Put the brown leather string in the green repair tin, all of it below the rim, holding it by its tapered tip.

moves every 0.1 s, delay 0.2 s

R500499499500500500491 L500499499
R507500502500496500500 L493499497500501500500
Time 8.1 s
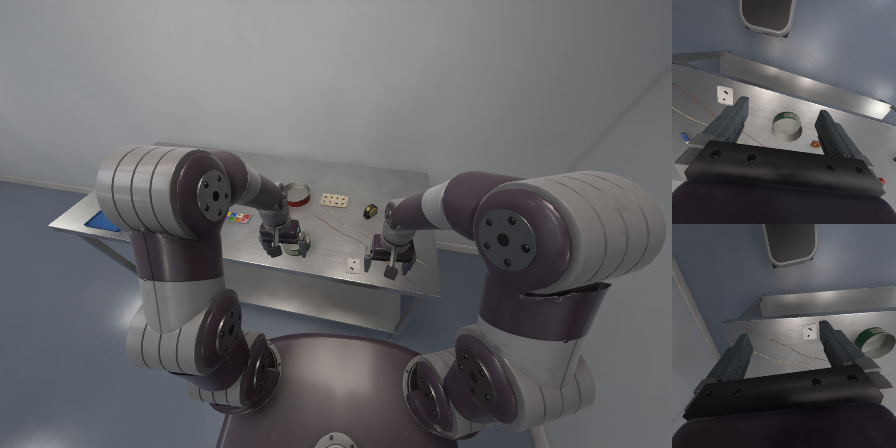C550 R536642327500600501400500508094e546536279 L465645341501600500400501508094e459539292

R518501507500491500483 L482499494500502500500
R533504513500484500500 L467499490500504500500
R546508519500476500491 L453499486500506501500
R552515522500472500500 L445499484500507501500
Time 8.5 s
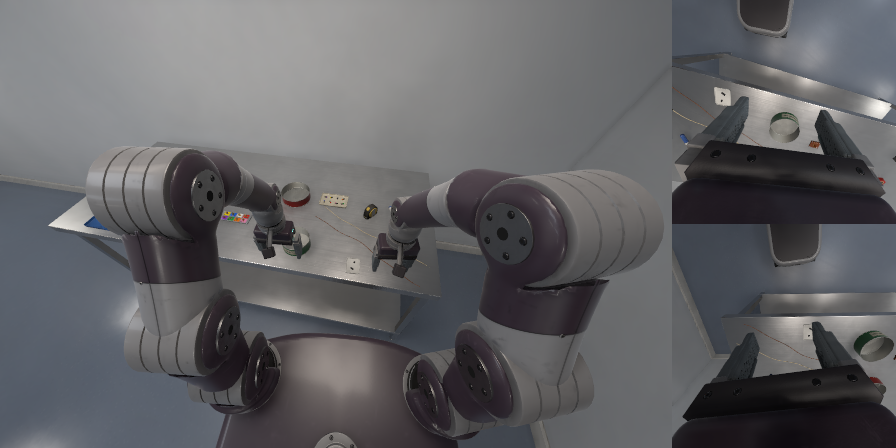C550 R543643331500600500400500495075e548537282 L457645339501600500401501512094e456538291

R551522522500471499490 L443500483500507501500
R548530520501472499500 L450500485500506501500
R544537518501473499491 L462499488499505502500
R539545515501475499500 L476499491
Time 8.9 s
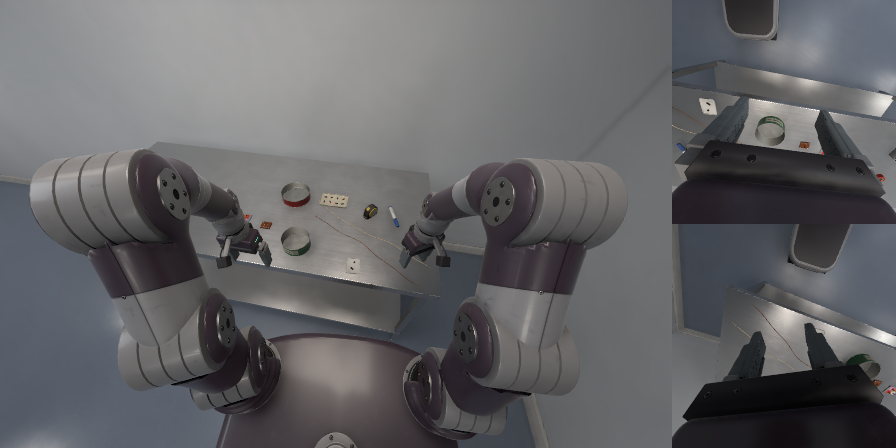C550 R564652340499600500410499455056e557543295 L435645333502600501402502521094e449537287

R532550513501477499491
R526554510501480499500 L498499498
R520556507501483499492
R515559504501486499500
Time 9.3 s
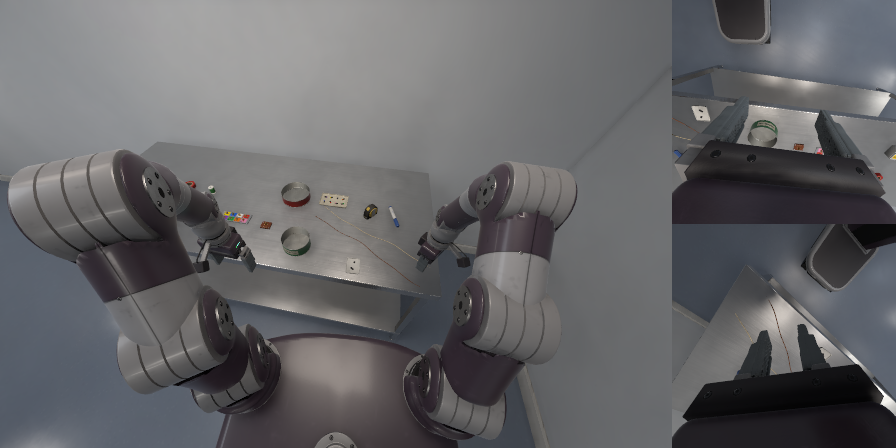C550 R579676347499600499432498426030e567558310 L429645331500600500403500524094e446538287

R511559503502489499500
R507555502502491499500
R503549500501493499500
R502538500501496499500
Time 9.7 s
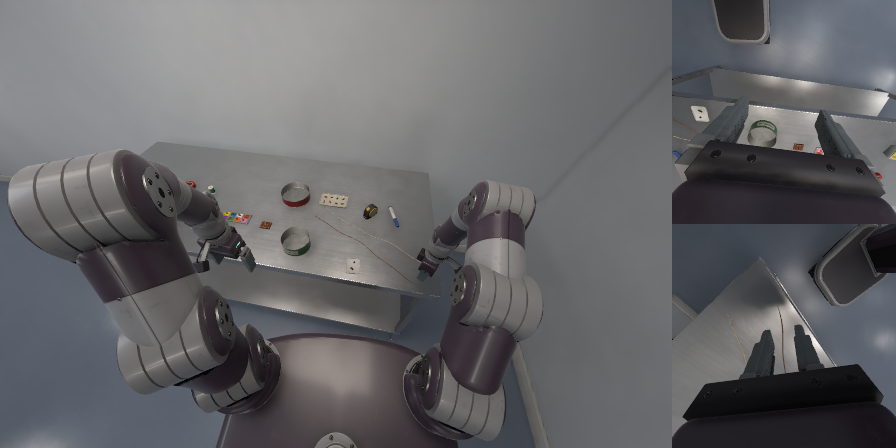C551 R583697348499600499444499417030e573577321 L429645331500600500403500524094e447538287

R501528499
R500517498501499500500
hold
hold
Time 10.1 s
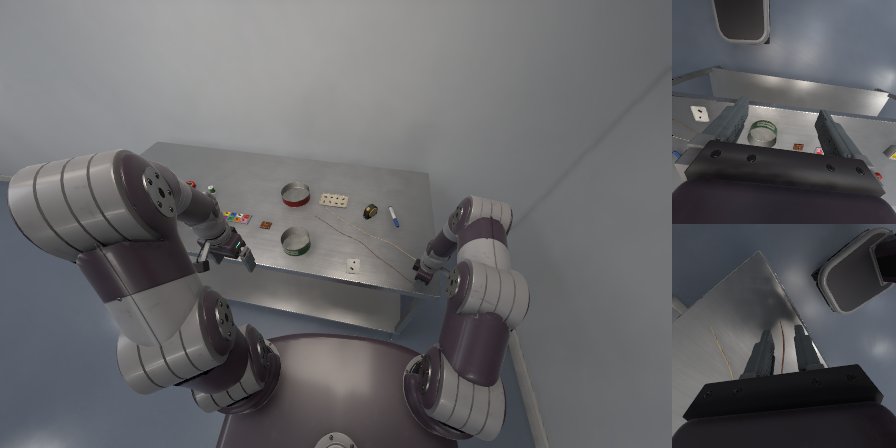C551 R584711348499600499447499415030e575588325 L429645331500600500403500524094e447538287

hold
hold
hold
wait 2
R500499499500500500490
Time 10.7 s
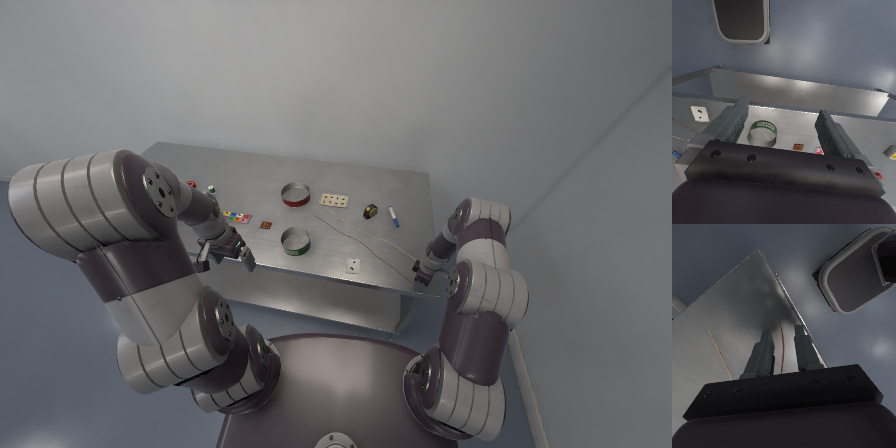C551 R584711348500600500447500415030e575588325 L429645331500600500403500524094e447538287

R499501500
R499504501
R499505501
R500505501
R500504501501499499500
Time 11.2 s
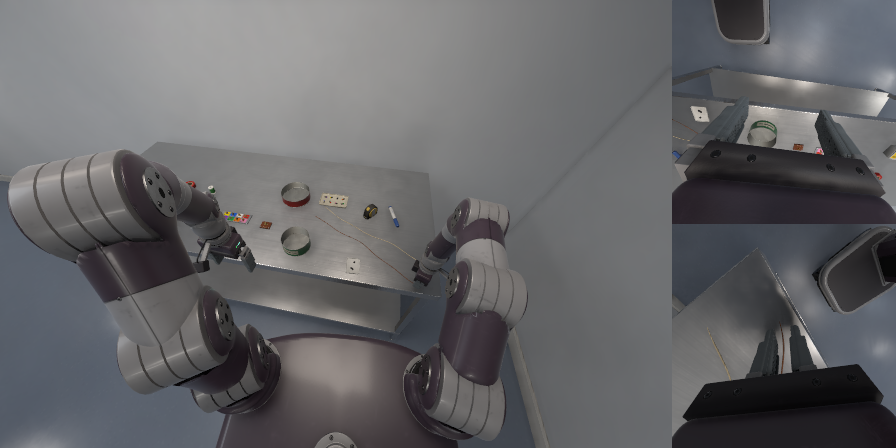C550 R583712349500600500447500415020e575590326 L429645331500600500403500524094e447538287

R499504501 L500499498
R499504501
R500505500
R500505499
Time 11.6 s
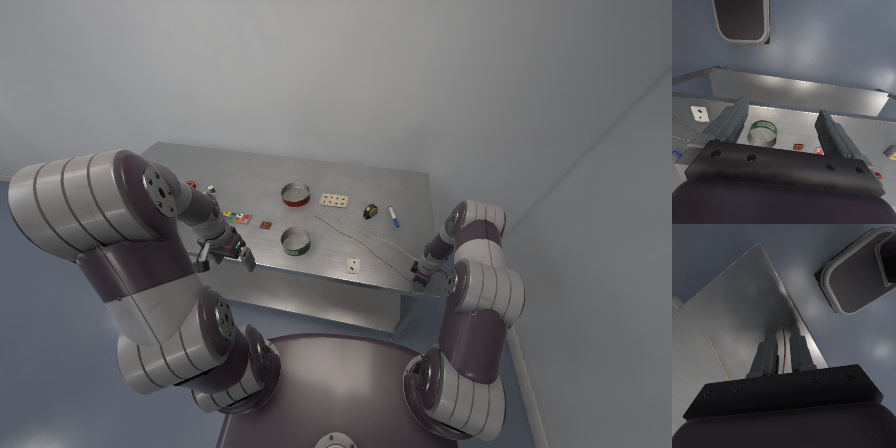C551 R583714350500600500448500415020e574592326 L429645331500600500403500524094e447538287

R500505499
R500504499
R500499499
hold
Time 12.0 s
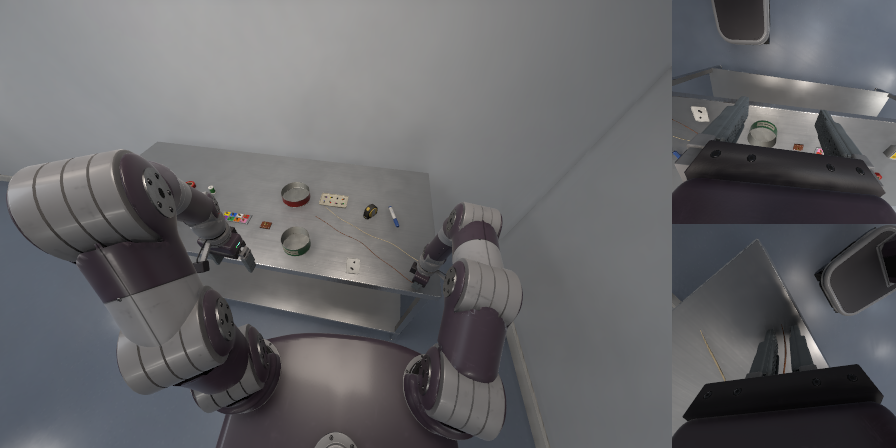C550 R583716350500600500448501415020e575594327 L429645331500600500403500524094e447538287

hold
hold
hold
hold
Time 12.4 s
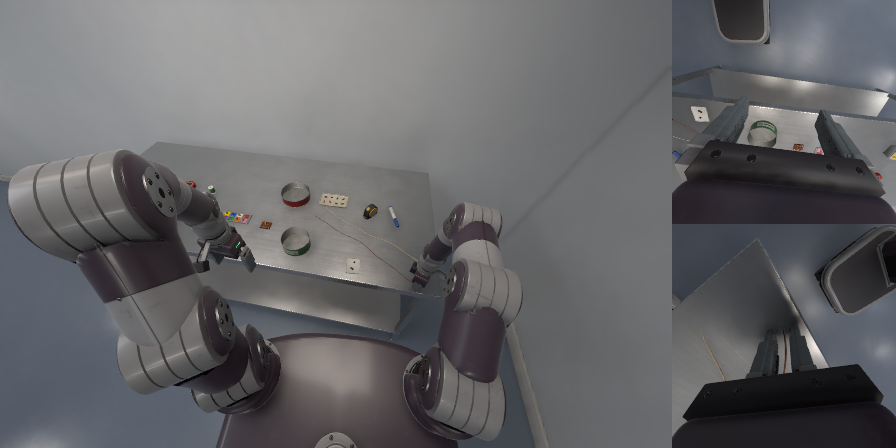C551 R583716350500600500448501415020e575594327 L429645331500600500403500524094e447538286

R500499499500500500480
hold
hold
hold
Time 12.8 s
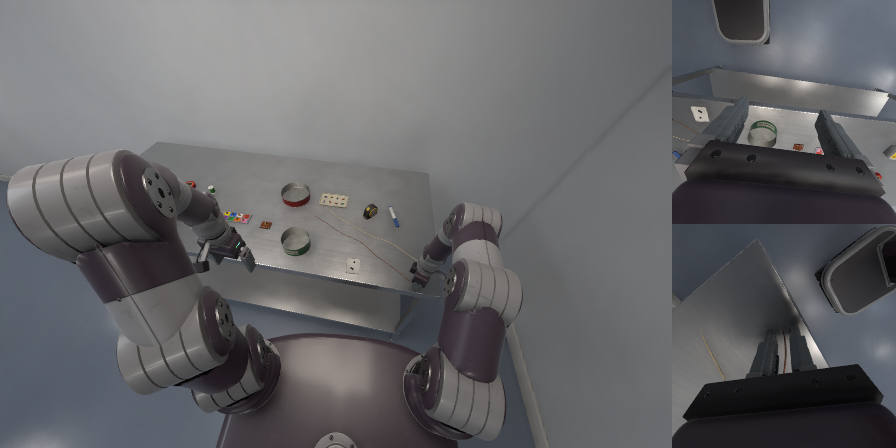C550 R583716350500600500448501415001e575594327 L429645331500600500403500524094e447538287

hold
hold
R498492500502497500500
R496482501504494499500
R495471503506491498500
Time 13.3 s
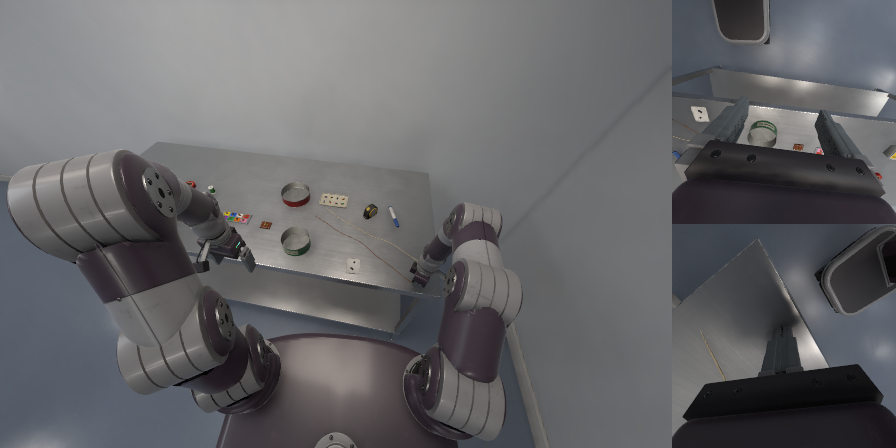C551 R583715350500600501449501414001e574592326 L429645331500600500403500524094e447538286

R493462504508488497500
R490450507511484495500
R487441509513481493500
R486438509513479493500
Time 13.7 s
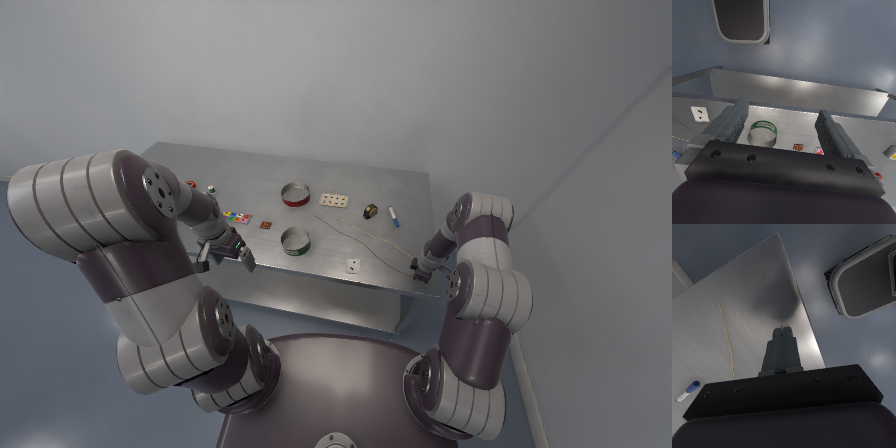C551 R579696353505598517469517406001e570577321 L429645331500600500403500524094e447538286

R485437510513479492500
R484437511514479491500e480455466 Le500501500
R483438512514479490500
R482437512514479490500
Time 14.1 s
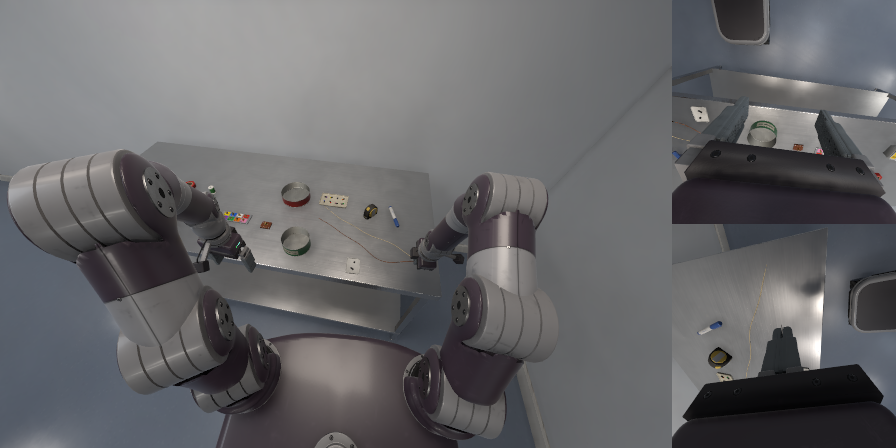C550 R573669357509592538502538408001e562557307 L429645331500600500403500524094e447538287

R481437513513480490500
R480437513514480489500
R479437513514480488500
R479436514514481488500
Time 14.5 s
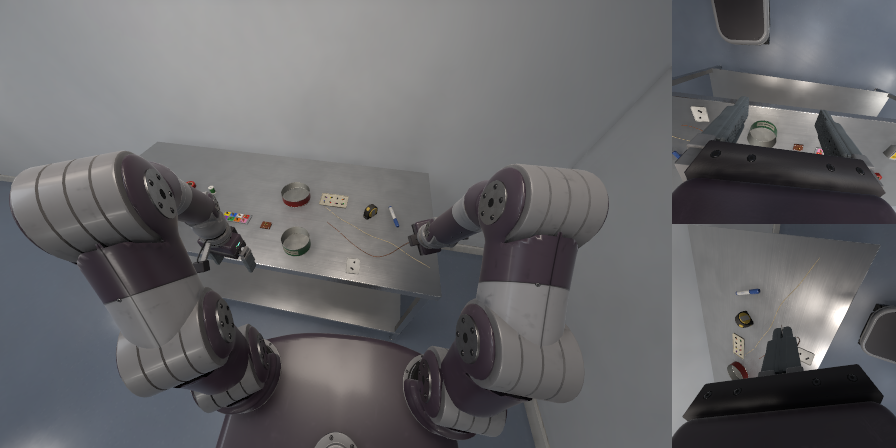C550 R566643362509581559535553423001e555543290 L429645331500600500403500524094e447538287

R478437515514481488500
R477437515515482488500
R475437515515483487500
R473437515515483487500
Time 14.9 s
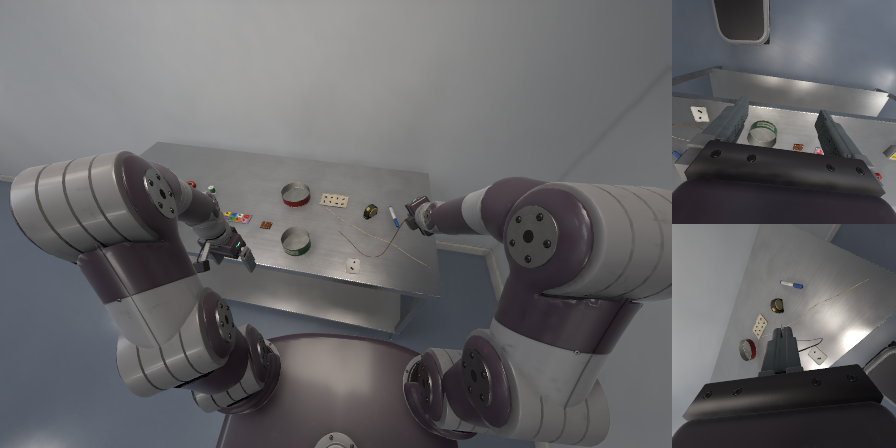C550 R557616368504565576563557447001e552536273 L429645331500600500403500524094e447538287

R472439515515483487500
R470440516515484487500e498492485 Le500501500
R468440517516485488500
R465443517516485488500
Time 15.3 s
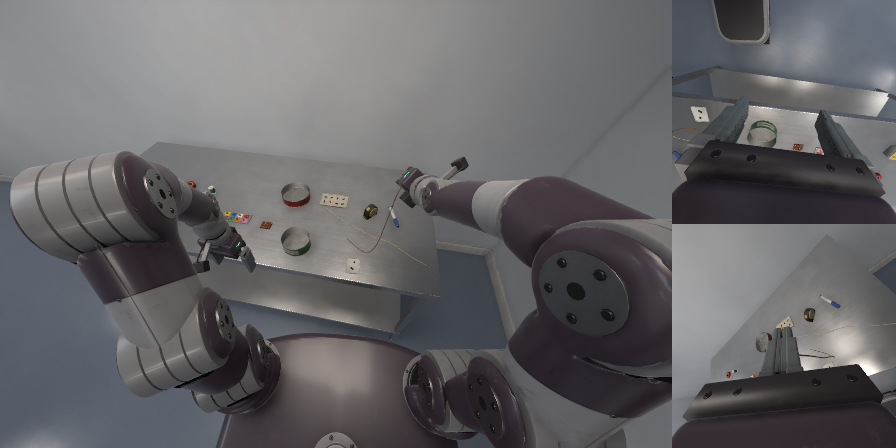C550 R547594374497550587581552473001e550533263 L429645331500600500403500524094e447538287

R462444517516485488500
R458446516515486489500
R454449516514487491500
R450455516513487492500
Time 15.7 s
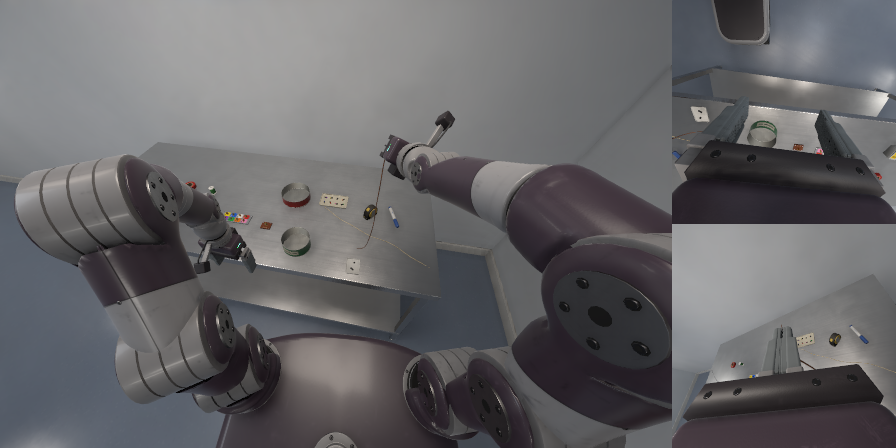C550 R531571381486531594592539501001e550532262 L429646331500600500403500524094e447539287

R446460516511487494500
R441467515507487497500
R440474513503488499500
R450483509501491500500
